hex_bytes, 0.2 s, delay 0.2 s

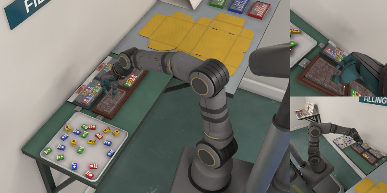R -124 976 958, 4 99 -11, -79 10 61, 12, tips 12 22 104, 13 57 106, 6 36 62. Base. Camera 1829, 1 72 69, 100 -1 0

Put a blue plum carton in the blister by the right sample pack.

95687180E7F779B4C5DA0800800800800800800800800800800800800
